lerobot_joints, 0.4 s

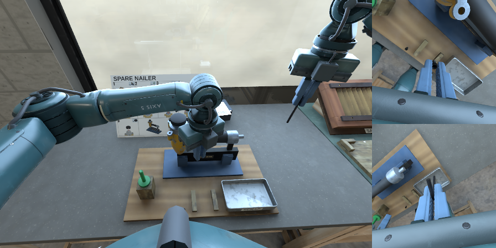R joints 115 60 -100 97 -76 100 -120, 452 -326 353, 0 1 -100, -39 -92 -1, 4. L joints 83 6 -84 93 -97 95 -65, 394 -59 213, 0 -1 -100, 46 -89 1, 9. Torso joints 458. Base. Head -3 42. Camera 113 -4 592, 74 -4 -67, -5 -100 0
{"right_j1.pos": 115.2, "right_j2.pos": 60.5, "right_j3.pos": -99.9, "right_j4.pos": 97.2, "right_j5.pos": -75.7, "right_j6.pos": 100.4, "right_j7.pos": -120.1, "right_grip.pos": 4, "left_j1.pos": 82.7, "left_j2.pos": 5.7, "left_j3.pos": -84.3, "left_j4.pos": 93.5, "left_j5.pos": -97.0, "left_j6.pos": 95.0, "left_j7.pos": -65.2, "left_grip.pos": 8, "t1.pos": 457.8, "forward.pos": 0.0, "left.pos": 0.0, "turn_left.pos": 0.0, "pan.pos": -3.0, "tilt.pos": 42.3}

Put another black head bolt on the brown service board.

{"right_j1.pos": 115.2, "right_j2.pos": 60.5, "right_j3.pos": -99.9, "right_j4.pos": 97.2, "right_j5.pos": -75.7, "right_j6.pos": 100.4, "right_j7.pos": -120.1, "right_grip.pos": 0, "left_j1.pos": 75.6, "left_j2.pos": 3.9, "left_j3.pos": -93.1, "left_j4.pos": 98.9, "left_j5.pos": -104.9, "left_j6.pos": 88.1, "left_j7.pos": -70.6, "left_grip.pos": 6, "t1.pos": 457.8, "forward.pos": -0.2, "left.pos": 0.1, "turn_left.pos": 0.0, "pan.pos": -3.0, "tilt.pos": 42.3}
